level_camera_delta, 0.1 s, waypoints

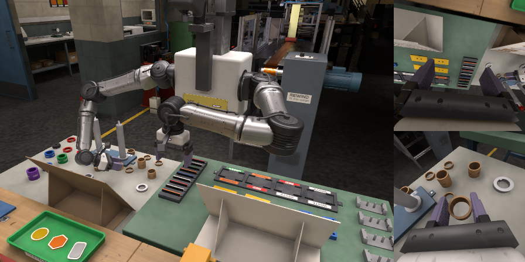R -395 775 1181, 81 44 39, 43 0 -90, 44. L -70 477 763, 0 100 0, -91 0 42, 94. Base. Camera 865, 1 44 90, 100 -2 0

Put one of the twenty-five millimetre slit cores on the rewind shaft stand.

R496429528500500500490 L500500500 B500500500
